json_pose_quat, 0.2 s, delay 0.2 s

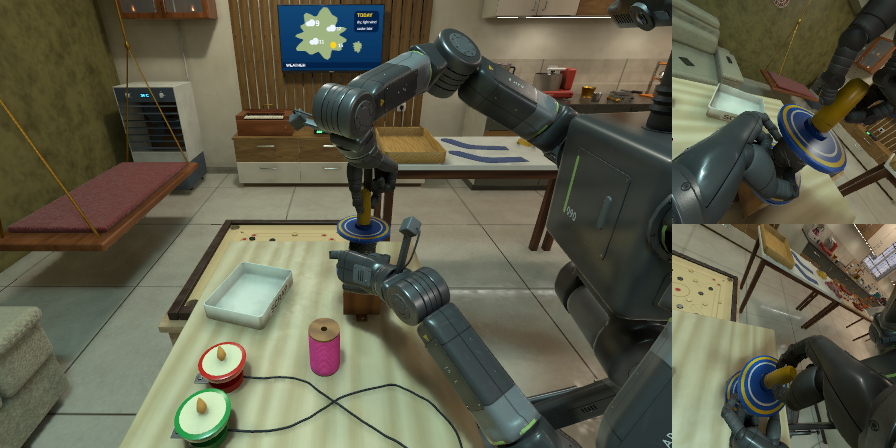R 460 -40 250, 0 0 -100, -41 -91 0, 20, tips 15 30 124, 24 66 125, 6 65 124, -10 40 63, -21 39 57. L 461 -34 137, -3 -93 -37, -100 3 0, 28, tips 16 -17 108, 16 -75 107, 6 -45 62, -10 -43 56, -22 -42 51. Base. Camera 422 574 537, 13 -87 -47, -99 -15 0
{"right": {"position": [0.460, -0.040, 0.250], "rotation": [0.001, 0.978, -0.208, 0.000], "gripper": 0.020, "thumb": [0.015, 0.030, 0.124], "index": [0.024, 0.066, 0.125], "middle": [0.006, 0.065, 0.124], "ring": [-0.010, 0.040, 0.063], "little": [-0.021, 0.039, 0.057]}, "left": {"position": [0.461, -0.034, 0.137], "rotation": [0.401, 0.578, -0.594, 0.390], "gripper": 0.028, "thumb": [0.016, -0.017, 0.108], "index": [0.016, -0.075, 0.107], "middle": [0.006, -0.045, 0.062], "ring": [-0.010, -0.043, 0.056], "little": [-0.022, -0.042, 0.051]}, "base": [0.000, 0.000, 0.000]}

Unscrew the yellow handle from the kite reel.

{"right": {"position": [0.461, -0.041, 0.250], "rotation": [0.002, 1.000, 0.025, -0.001], "gripper": 0.005, "thumb": [0.017, 0.043, 0.119], "index": [0.023, 0.058, 0.123], "middle": [0.006, 0.058, 0.123], "ring": [-0.010, 0.040, 0.060], "little": [-0.021, 0.040, 0.055]}, "left": {"position": [0.462, -0.034, 0.136], "gripper": 0.013, "thumb": [0.018, -0.029, 0.105], "index": [0.018, -0.063, 0.103], "middle": [0.006, -0.045, 0.063], "little": [-0.021, -0.042, 0.051]}}
